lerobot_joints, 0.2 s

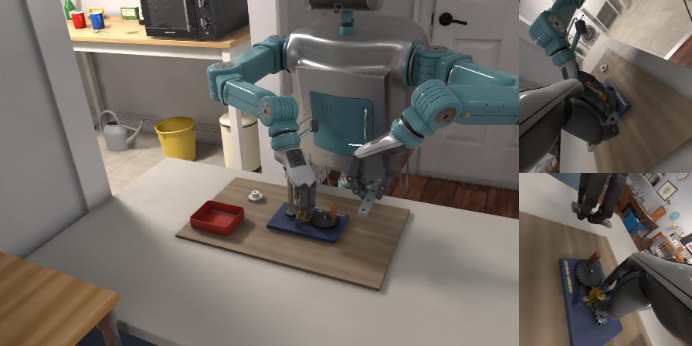R joints 104 0 -89 69 -104 56 -157, 594 124 51, 0 0 -100, 64 76 0, 12, tips 15 27 125, 16 66 125, 6 44 75. L joints 101 61 -76 97 112 -70 -51, 546 257 105, 17 2 -98, -14 99 0, 13, tips 16 -31 124, 22 -58 125, 4 -59 125. Torso joints 186. Base. Camera 1330 564 614, -70 -53 -48, -57 82 -7
{"right_j1.pos": 104.0, "right_j2.pos": 0.4, "right_j3.pos": -89.4, "right_j4.pos": 68.7, "right_j5.pos": -103.5, "right_j6.pos": 55.5, "right_j7.pos": -157.5, "right_grip.pos": 13, "right_thumb_x.pos": 15.0, "right_thumb_y.pos": 27.5, "right_thumb_z.pos": 124.6, "right_index_x.pos": 15.6, "right_index_y.pos": 66.0, "right_index_z.pos": 125.2, "right_middle_x.pos": 6.3, "right_middle_y.pos": 43.7, "right_middle_z.pos": 74.6, "left_j1.pos": 101.4, "left_j2.pos": 61.5, "left_j3.pos": -75.6, "left_j4.pos": 97.1, "left_j5.pos": 111.6, "left_j6.pos": -70.4, "left_j7.pos": -51.5, "left_grip.pos": 13, "left_thumb_x.pos": 15.9, "left_thumb_y.pos": -31.1, "left_thumb_z.pos": 124.2, "left_index_x.pos": 22.1, "left_index_y.pos": -58.5, "left_index_z.pos": 125.2, "left_middle_x.pos": 3.7, "left_middle_y.pos": -59.2, "left_middle_z.pos": 125.1, "t1.pos": 185.8, "forward.pos": 0.0, "left.pos": 0.0, "turn_left.pos": 0.0}

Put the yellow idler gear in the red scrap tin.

{"right_j1.pos": 104.1, "right_j2.pos": 0.4, "right_j3.pos": -89.4, "right_j4.pos": 68.7, "right_j5.pos": -103.5, "right_j6.pos": 55.6, "right_j7.pos": -157.5, "right_grip.pos": 4, "right_thumb_x.pos": 15.0, "right_thumb_y.pos": 34.5, "right_thumb_z.pos": 124.7, "right_index_x.pos": 15.6, "right_index_y.pos": 62.0, "right_index_z.pos": 125.2, "right_middle_x.pos": 6.3, "right_middle_y.pos": 43.7, "right_middle_z.pos": 74.7, "left_j1.pos": 101.4, "left_j2.pos": 61.5, "left_j3.pos": -75.6, "left_j4.pos": 97.1, "left_j5.pos": 111.6, "left_j6.pos": -70.4, "left_j7.pos": -51.5, "left_grip.pos": 0, "left_thumb_x.pos": 18.1, "left_thumb_y.pos": -49.3, "left_thumb_z.pos": 118.2, "left_index_x.pos": 20.7, "left_index_y.pos": -45.8, "left_index_z.pos": 120.5, "left_middle_x.pos": 4.0, "left_middle_y.pos": -52.8, "left_middle_z.pos": 122.0, "t1.pos": 185.8, "forward.pos": 0.0, "left.pos": 0.0, "turn_left.pos": 0.0}
